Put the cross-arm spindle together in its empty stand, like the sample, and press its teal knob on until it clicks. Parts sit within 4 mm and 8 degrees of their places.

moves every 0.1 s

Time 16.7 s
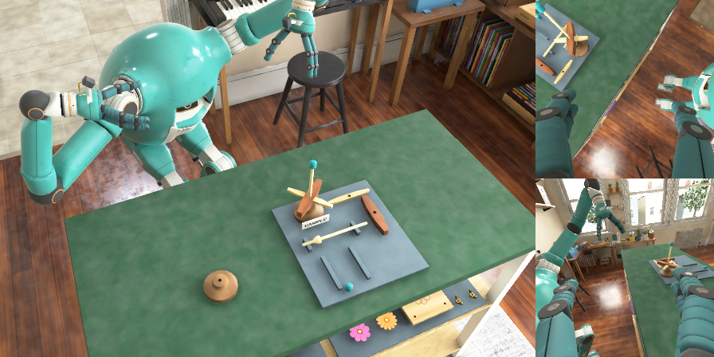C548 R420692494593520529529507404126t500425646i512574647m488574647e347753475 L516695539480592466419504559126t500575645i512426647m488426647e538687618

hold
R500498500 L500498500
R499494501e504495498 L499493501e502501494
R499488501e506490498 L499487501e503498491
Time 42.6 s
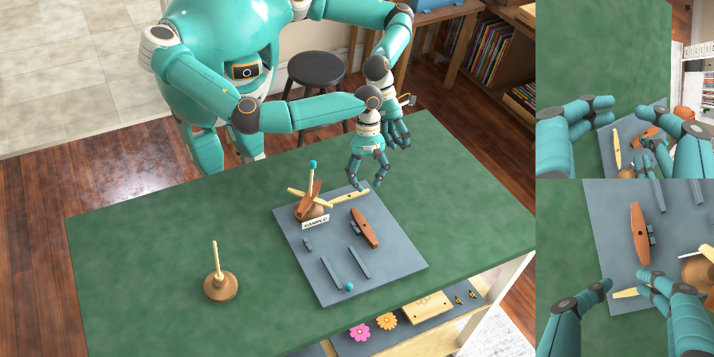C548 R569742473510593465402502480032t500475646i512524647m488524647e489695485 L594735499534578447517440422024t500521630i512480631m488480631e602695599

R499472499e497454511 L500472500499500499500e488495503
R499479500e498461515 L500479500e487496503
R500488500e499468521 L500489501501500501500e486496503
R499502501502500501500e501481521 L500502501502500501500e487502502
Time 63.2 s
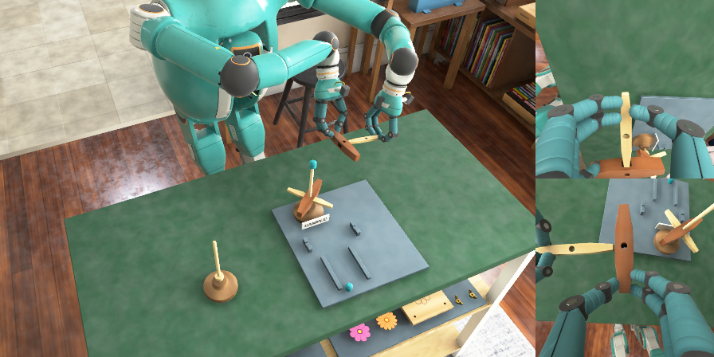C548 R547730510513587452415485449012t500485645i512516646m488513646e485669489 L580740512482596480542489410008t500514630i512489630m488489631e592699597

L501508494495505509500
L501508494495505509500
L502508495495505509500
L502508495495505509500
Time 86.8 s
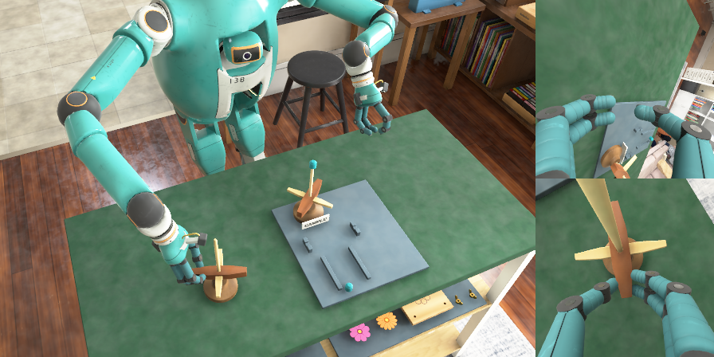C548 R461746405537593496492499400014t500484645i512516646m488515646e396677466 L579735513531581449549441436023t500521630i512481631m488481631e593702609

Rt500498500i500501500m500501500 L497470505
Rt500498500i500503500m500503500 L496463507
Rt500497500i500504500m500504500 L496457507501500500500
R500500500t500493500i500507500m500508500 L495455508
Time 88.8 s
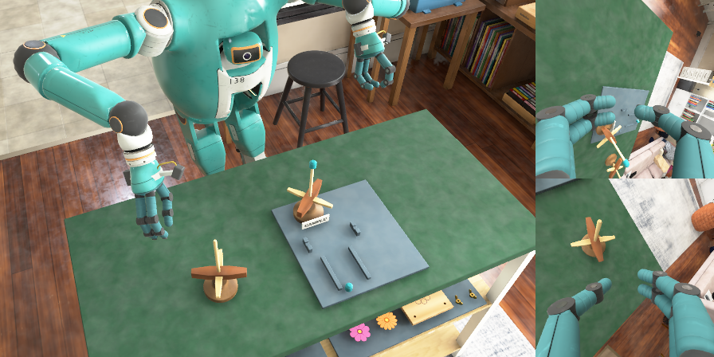C548 R447702407521587455480459411035t500473645i512526646m488526646e376653479 L575700519530581450550442435023t500521630i512481631m488481631e597684603

R498490497
hold
hold
hold
B501501503
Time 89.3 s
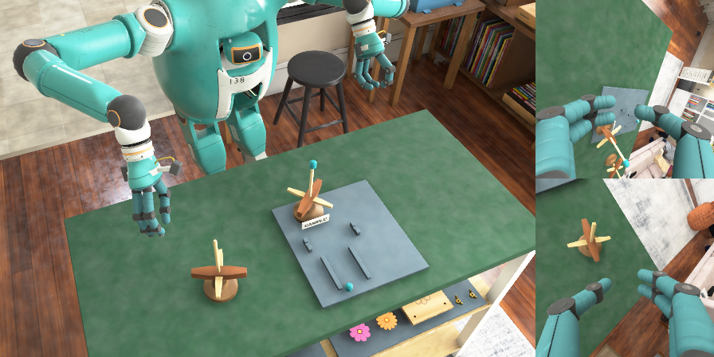C548 R447700406521586454479458412035t500473645i512526646m488526646e376653479 L575700519530581450550442435023t500521630i512481631m488481631e597684603

B503504513
B505508527
B508513540
B511518551
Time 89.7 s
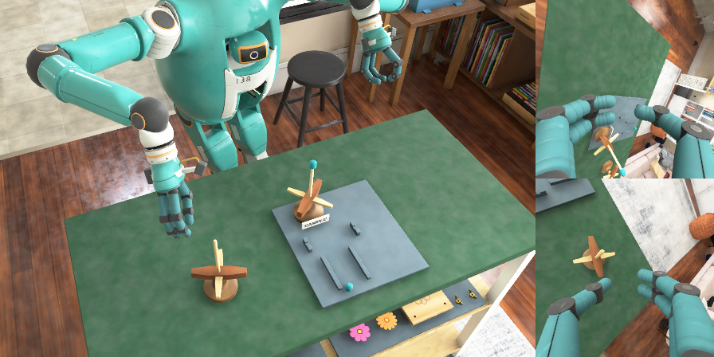C548 R464700405525586456485458410035t500473645i512526646m488526646e388653473 L584700528534581453554442439023t500521630i512481631m488481631e599684614

B513521560
B514523567
B514524571
B514524572
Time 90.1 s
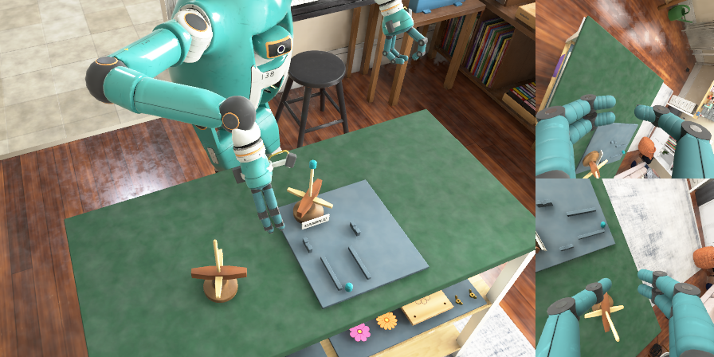C548 R512700410533586461504458409035t500473645i512526646m488526646e424653461 L605700555543581460565442451023t500521630i512481631m488481631e602684642

B514524571
B514522566
B512520559
B510517550
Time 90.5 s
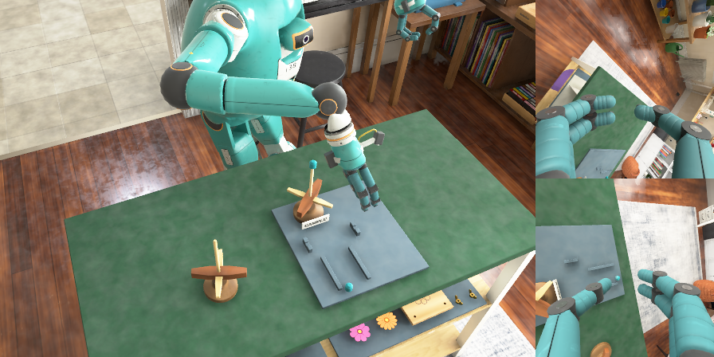C548 R559700426540586469522458412035t500473645i512526646m488526646e462653457 L620701586550581470574442466023t500521630i512481631m488481631e599684671

R498500500499500500500 B508513539
B506508527
R499500499 B503504513
hold
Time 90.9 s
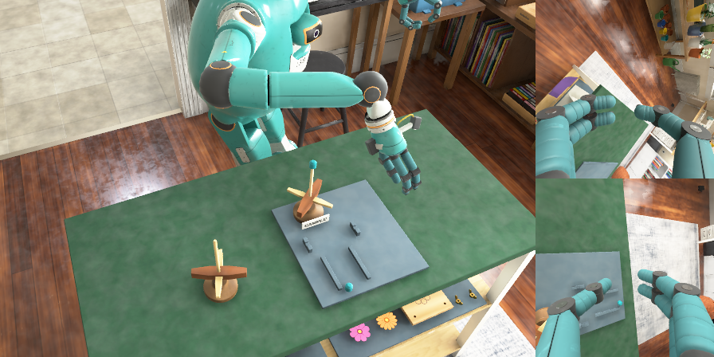C548 R577700435542586472530457415035t500473645i512526646m488526646e478653458 L624701600552581474577442473023t500521630i512481631m488481631e596684683

hold
hold
hold
hold
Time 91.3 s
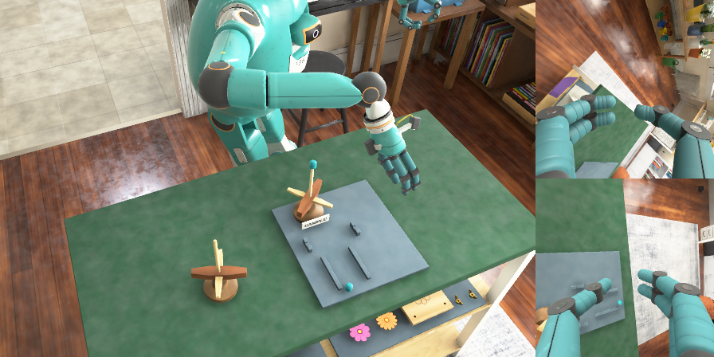C548 R576700435542586472530457415035t500473645i512526646m488526646e478653458 L624700600552581474577442472023t500521630i512481631m488481631e596684682

hold
hold
R495508496501502501500t500501500i500499500m500499500
R490517491501504503500t500502500
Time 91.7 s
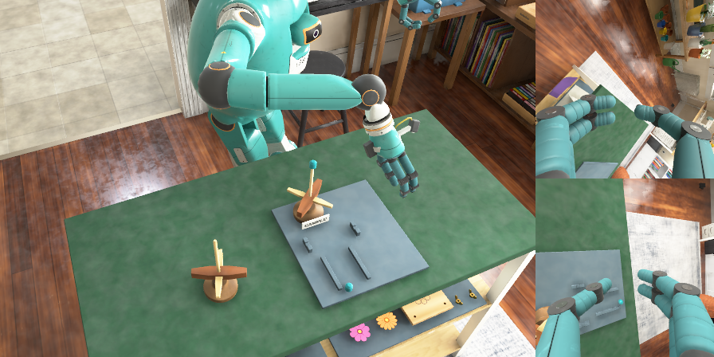C548 R575702434541587471529458414035t500474645i512525646m488526646e477653458 L624700600552581474577442472023t500521630i512481631m488481631e596684683

R483527486500507503500t500509498i500494499m500494499
R478534482499509503500t500501500i500499500m500499500
R476538479499509503500t500508498i500493499m500493499
R476540476499508502500t500499501i500499501m500499501
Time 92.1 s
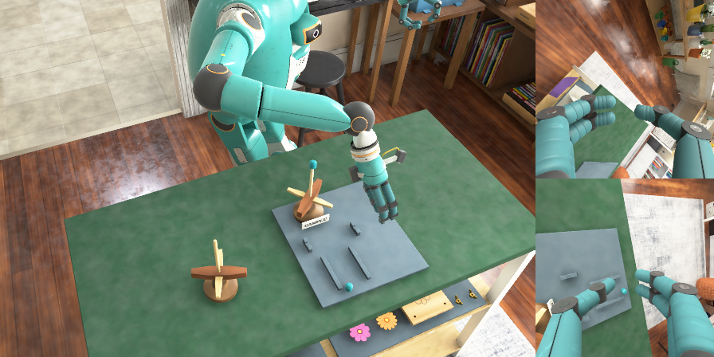C548 R566717425533588466519458411024t500480644i512521646m488521646e475654458 L624700600552581474577442472023t500521630i512481631m488481631e596684683

R477539474501507503500t500505499i500497499m500497499
R478538474504507505500t500497502i500501501m500501501
R479537474508506507500
R481535474511505509500t500497501
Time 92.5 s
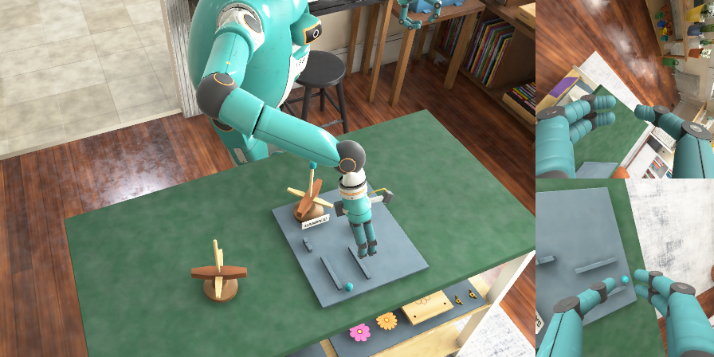C548 R556734413521593471514468406026t500478646i512521647m488521647e476659457 L624700600552581474577442472023t500521630i512481631m488481631e596684683

R484530476513504510500
R487526480514503510500
R489521483514502509500
R491517486513502509500
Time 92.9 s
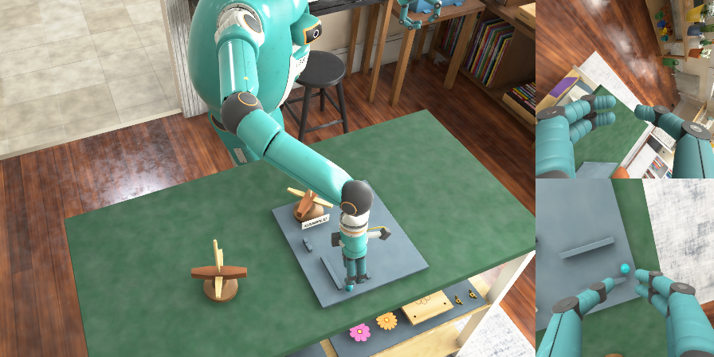C548 R550746405507599492513491401027t500478646i512521647m488521647e488670456 L624700600552581475577442472023t500521630i512481631m488481631e596684683

R494512490509502507500
R497507494505501504500
R498503497503501502500
R498502499
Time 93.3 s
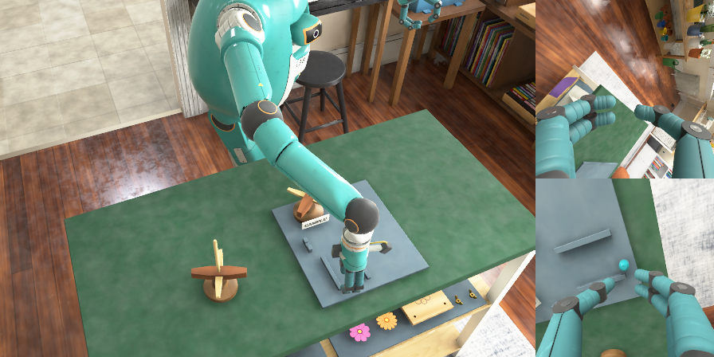C548 R549749403501600500512500401027t500478646i512521647m488521647e498676457 L624700600552581475577442472023t500521630i512481631m488481631e597684683

R499501499
hold
hold
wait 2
R505507502
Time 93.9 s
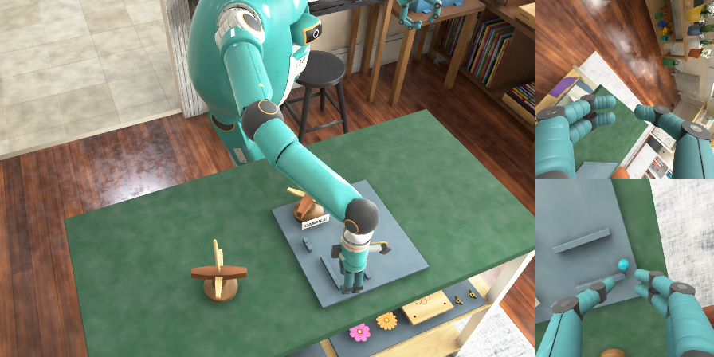C548 R548749403501600500511500401027t500478646i512521647m488521647e499676457 L624700600552581474577442472023t500521630i512481631m488481631e596684683

R509514504501500499500
R508516503
R505514501
R502513501
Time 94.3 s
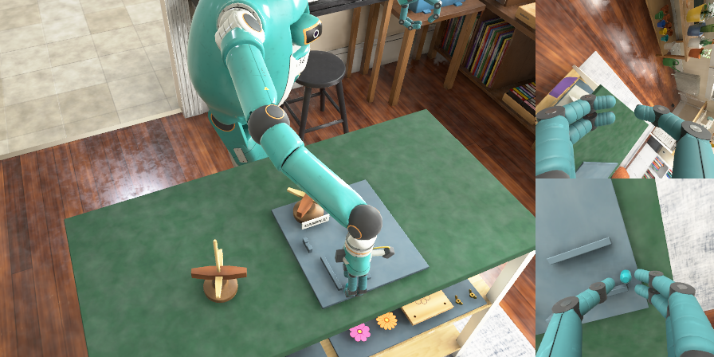C548 R552755404502600501511501401027t500478646i512521647m488521647e503681458 L624701600552581475577442472023t500521630i512481631m488481631e597684683

R500511500
R500506500
R500502500
hold
Rt500504500i500495500m500495500
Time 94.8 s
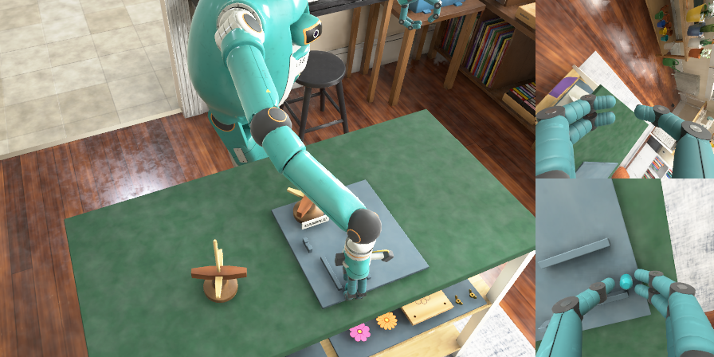C548 R552758404502600501511501401027t500478646i512521647m488521647e504682459 L624700600552581474577442472023t500521630i512481631m488481631e597684683

Rt500505500
Rt500505500i500494500m500495500
Rt500505500i500494500m500495500
Rt500505500i500494500m500495500
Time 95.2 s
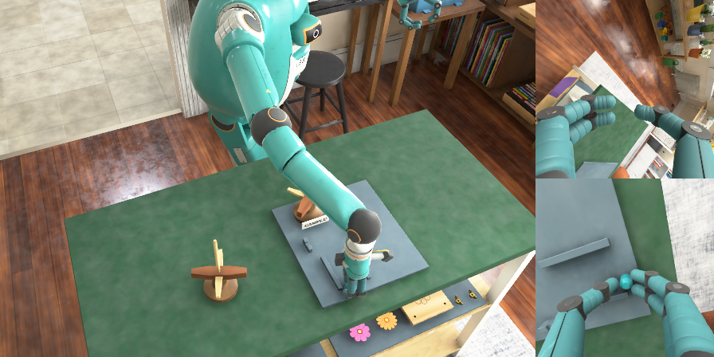C548 R551758404502600501511501401015t500483645i512515647m488516647e503682459 L624700600552581474577442472023t500521630i512481631m488481631e596684683

Rt500505500i500494500m500495500
Rt500505500i500494500m500494500
Rt500503499i500497499m500497499
Rt500507496i500495497m500495497
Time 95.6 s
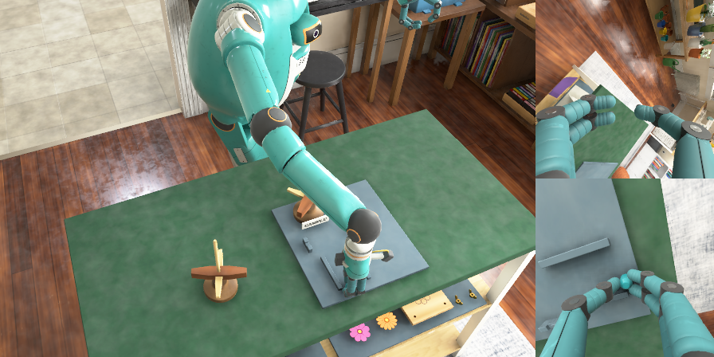C548 R551758404502600501511501401009t500486646i512511647m488513647e503682459 L624700600552581474577442472023t500521630i512481631m488481631e596684683

Rt500511495i500492496m500492496
Rt500511495
Ri500492497m500491497
hold
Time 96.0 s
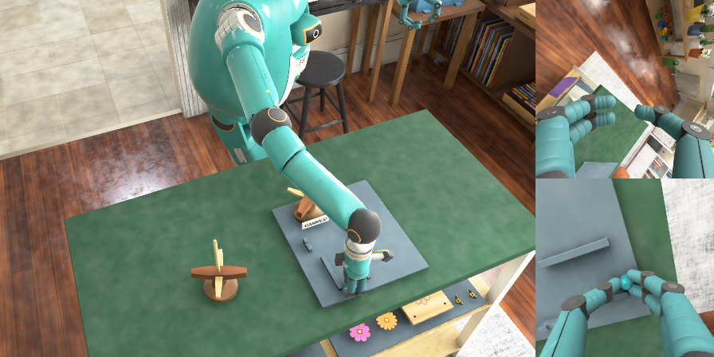C548 R551758404502600501511501401007t500487645i512511647m488512647e503682459 L624700600552581474577442472023t500521630i512481631m488481631e596684683

hold
R500494500
R500486500
R499479500499500499500
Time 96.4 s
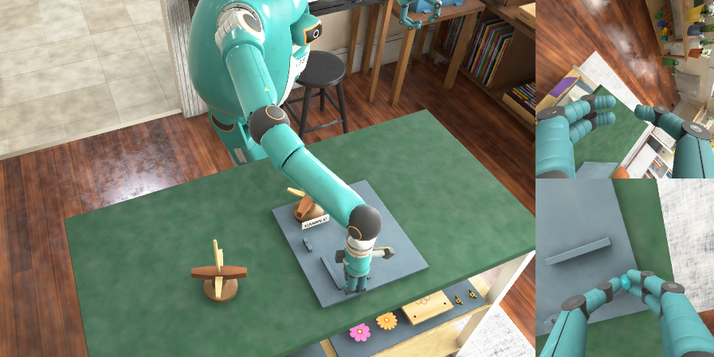C548 R551754404502600501511500401007t500487645i512511647m488512647e502681458 L624700600552581474577442472023t500521630i512481631m488481631e597684683

R496475501497502498500
R489472502493504497500
R483470503490506496500
R476467505489507494500
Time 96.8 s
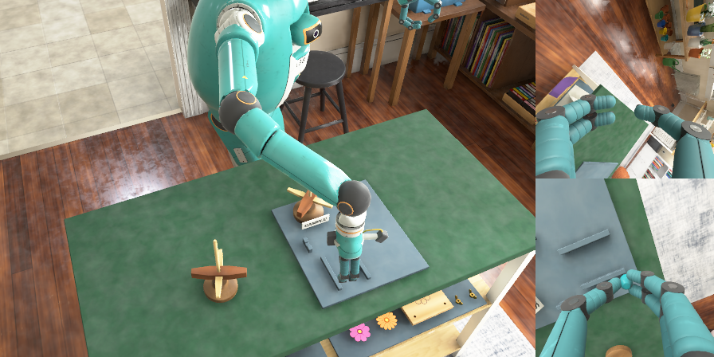C548 R546741405507599488504487401007t500487645i512511647m488512647e487669456 L624700600552581474577442472023t500521630i512481631m488481631e596684683

R470464505488508493500
R465463505489509494500
R461464505490509496500
R459467504493508497500
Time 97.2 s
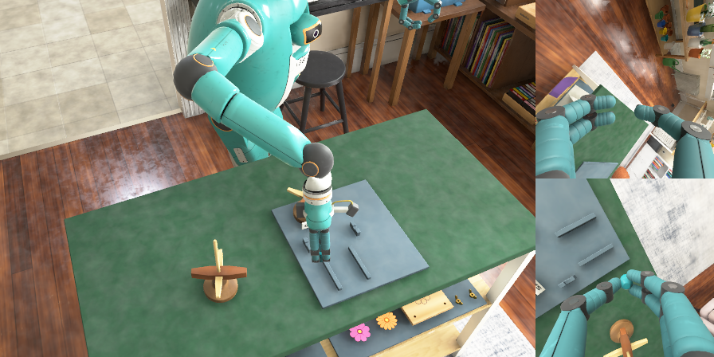C548 R530724406512595470489471405007t500487645i512511647m488512647e465650461 L624700600552581474577442472023t500521630i512481631m488481631e596684683

R458469502496508498500
R456471500498509500500e472475521
R454474499501508501500
R453477499505508502500
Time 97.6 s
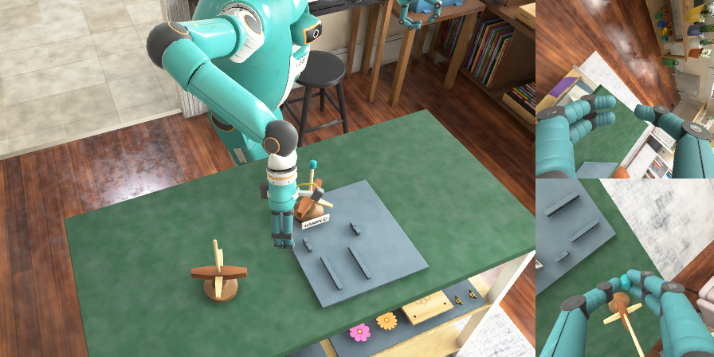C548 R510712406508594467477469408007t500487645i512511647m488512647e452638471 L624700600552581474577442472023t500521630i512481631m488481631e596684683

R451479498508508503500
R450483498510508502500
R449487498512507502500
R449493499514507502500
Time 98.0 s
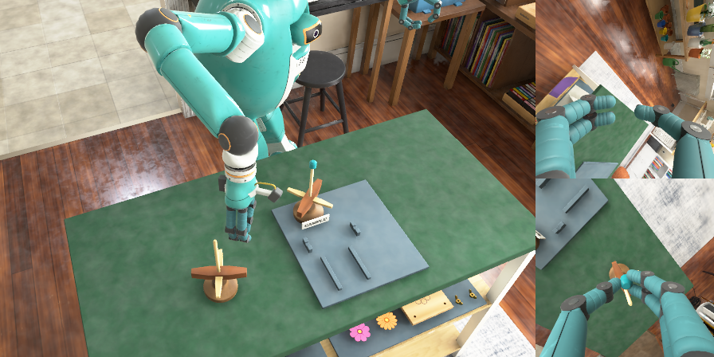C548 R487705405502598482467484407007t500487645i512511647m488512647e446633476 L624700600552581474577442472023t500521630i512481631m488481631e596684683

R452499502515507501500
R462502504513505500500
R476504505509503500500
R487504505505502500500
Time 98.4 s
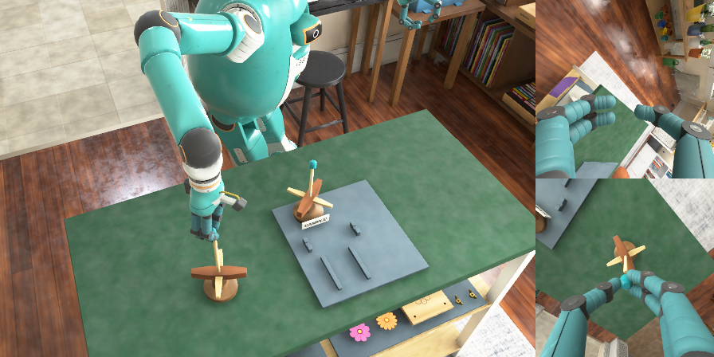C548 R473707407501600499461499408007t500487645i512511647m488512647e445634476 L624700600552581474577442472023t500521630i512481631m488481631e596684683

R494502503503501500500
R497501502
hold
hold
hold
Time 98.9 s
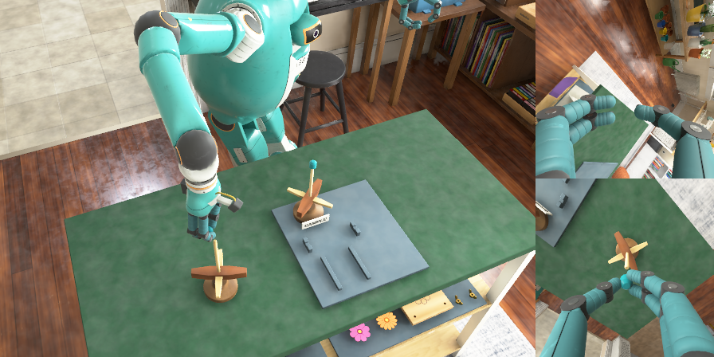C548 R472707408501600500461501408007t500487645i512511647m488512647e445634476 L624700600552581474577442472023t500521630i512481631m488481631e596684683

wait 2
R504504498t500514493i500489495m500487494
R507507496t500516493i500488495m500486494
R507508496
R505507497i500488495
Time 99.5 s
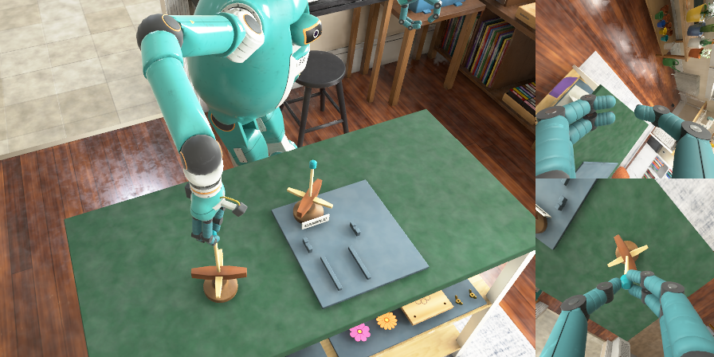C548 R474709407501600501461501408006t500488645i512510646m488512646e447635474 L624700600552581474577442472023t500521630i512481631m488481631e596684683

R502505498
R500504499m500486494
R500505500
R500505501
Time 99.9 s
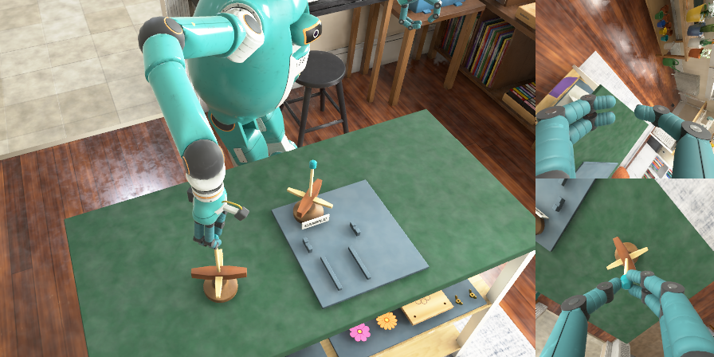C548 R474712406501600500461501408006t500488645i512510646m488512646e447636474 L624700600552581474577442472023t500521630i512481631m488481631e596684683

R500504499
R499503498
hold
R500501499
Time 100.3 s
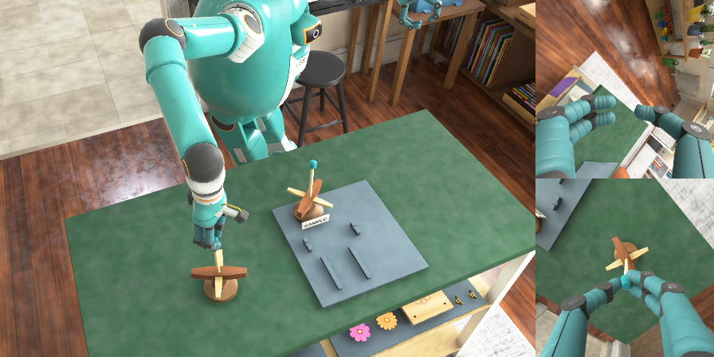C548 R474713406501600500461501408006t500488645i512510646m488512646e448637473 L624700600552581474577442472023t500521630i512481631m488481631e596684683

hold
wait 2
R500503501t500518491i500485493m500483492
R500506501t500519491
R500507500
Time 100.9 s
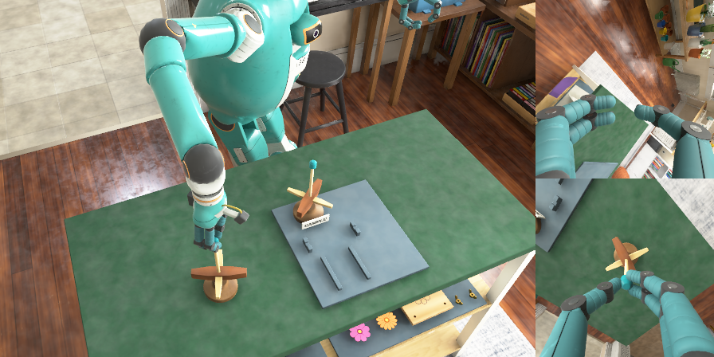C548 R474714406502600500461501408006t500488645i512510646m488512646e448637473 L624700600552581474577442472023t500521630i512481631m488481631e596684683

R500509500i500486494
R500511500
R500512500
R500512500t500520490i500485494m500485494
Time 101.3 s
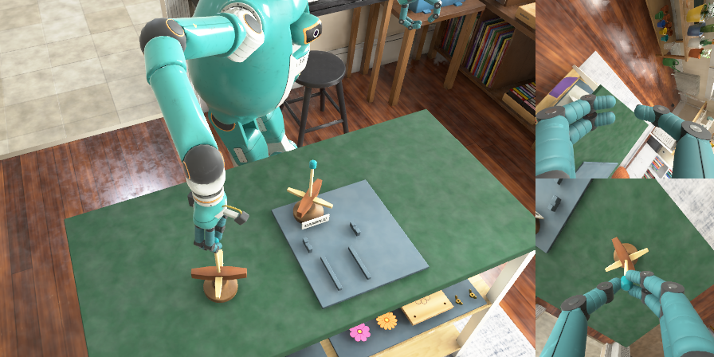C548 R474715406502600500460500408005t500488645i512509645m488511645e448637473 L624701600552581474577442472023t500521630i512481631m488481631e596684683

hold
hold
R499504501
R499501501
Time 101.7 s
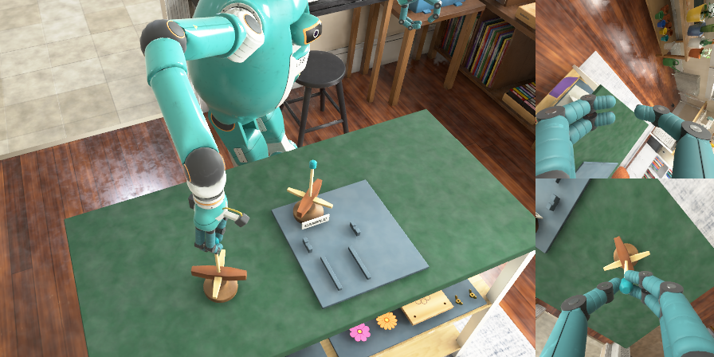C548 R475716406502600500461501408004t500488645i512508645m488511645e448637473 L624701600552581474577442472023t500521630i512481631m488481631e596685683

R499497500e497502500
R500494499
R500492500
R500493501
